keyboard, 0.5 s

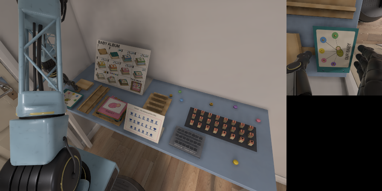R -545 701 679, 0 100 -2, -42 -2 -91, 142, tips 0 -83 176, 30 81 178, 0 81 178, -30 81 178. Base. Camera 1540, -3 73 68, 100 4 0

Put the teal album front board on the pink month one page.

> f8 s1 x1 thumb 0 1 0 index 0 -3 0 ring 0 -3 0
